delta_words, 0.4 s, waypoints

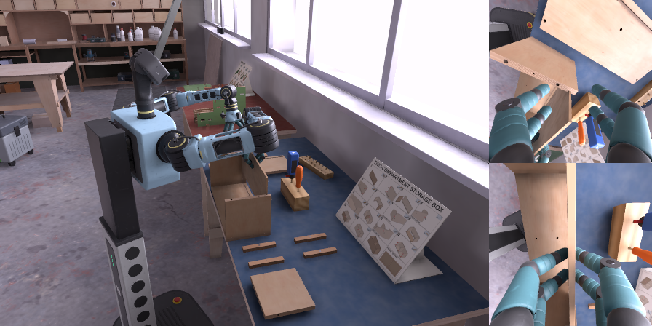R 34 665 1391, 2 100 6, 97 -3 22, 0, tips 18 -7 129, 19 7 130, -19 7 130, -19 -7 130. L -37 635 1620, 18 96 -19, 73 0 68, 59, tips 18 38 131, 19 -37 131, -19 -38 131, -19 38 131. Base. Camera 1735, 0 43 90, 100 1 0

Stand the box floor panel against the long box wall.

R down 52 tipaway 0t499533475i500453433m500453433r500548440 L right 0 tipaway 0 open 1t500500500i500500500m500500500r500500500 B500500500
